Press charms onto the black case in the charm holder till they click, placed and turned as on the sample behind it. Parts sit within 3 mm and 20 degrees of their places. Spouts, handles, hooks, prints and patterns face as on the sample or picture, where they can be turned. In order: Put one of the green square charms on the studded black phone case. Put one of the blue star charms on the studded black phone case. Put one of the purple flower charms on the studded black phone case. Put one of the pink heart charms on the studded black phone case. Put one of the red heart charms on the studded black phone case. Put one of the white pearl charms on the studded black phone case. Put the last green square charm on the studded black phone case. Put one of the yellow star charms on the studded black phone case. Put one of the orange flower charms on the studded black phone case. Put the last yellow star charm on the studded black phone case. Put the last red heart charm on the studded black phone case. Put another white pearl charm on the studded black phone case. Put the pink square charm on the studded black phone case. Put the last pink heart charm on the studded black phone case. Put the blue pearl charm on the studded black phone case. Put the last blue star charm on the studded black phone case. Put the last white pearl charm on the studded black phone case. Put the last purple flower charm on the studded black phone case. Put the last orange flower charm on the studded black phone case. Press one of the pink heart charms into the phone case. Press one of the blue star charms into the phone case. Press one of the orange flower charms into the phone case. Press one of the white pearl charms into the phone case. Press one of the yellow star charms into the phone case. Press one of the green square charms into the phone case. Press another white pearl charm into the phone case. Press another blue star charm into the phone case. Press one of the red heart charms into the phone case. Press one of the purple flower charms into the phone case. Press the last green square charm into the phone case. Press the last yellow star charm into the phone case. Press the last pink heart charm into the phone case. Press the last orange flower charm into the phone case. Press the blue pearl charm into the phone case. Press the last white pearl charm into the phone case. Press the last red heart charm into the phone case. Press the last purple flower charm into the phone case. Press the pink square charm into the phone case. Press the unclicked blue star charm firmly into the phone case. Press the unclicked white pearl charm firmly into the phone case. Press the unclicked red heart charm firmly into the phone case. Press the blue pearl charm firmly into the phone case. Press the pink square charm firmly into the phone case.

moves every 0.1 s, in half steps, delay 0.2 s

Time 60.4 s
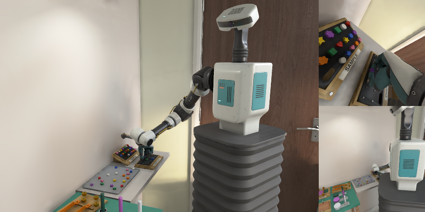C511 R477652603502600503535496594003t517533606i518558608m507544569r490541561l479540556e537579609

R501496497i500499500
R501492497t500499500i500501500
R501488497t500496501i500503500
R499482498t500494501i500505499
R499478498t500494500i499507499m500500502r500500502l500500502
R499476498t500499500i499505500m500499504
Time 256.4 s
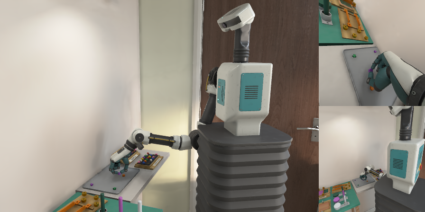C511 R450645542496600498406496467002t518533607i518558608m506543569r490540562l478539556e552603549

R545498585500538500500
R546498582500538500500
R546496582502538499500
R545498581502538499500
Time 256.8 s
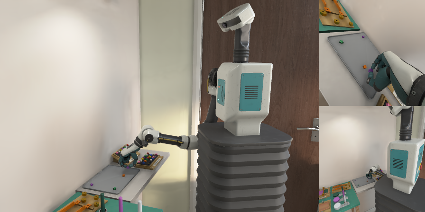C511 R459645560496600499400496493002t518533607i518558608m506543569r490540562l478539556e563607558

R543498581502538499500
R544498583500538500500
R545498581500538500500
R546498582500538500500
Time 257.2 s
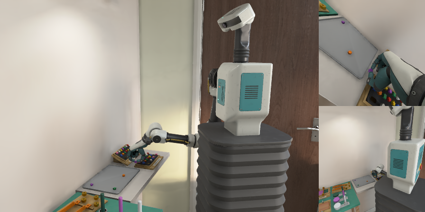C511 R468645577496600501402496521002t518533607i518558608m506543569r490540562l478539556e573607569

R545498581502538499500
R543498581502538499500
R541498578500538500500
R539498574500538500500
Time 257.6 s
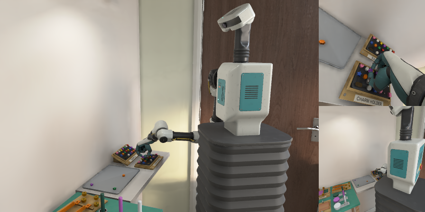C511 R477645595496600502412496546002t518533607i518558608m506543569r490540562l478539556e581604583

R536500565502538499500
R530502552502538499500
R521504541500536500500
R515506528499530498500
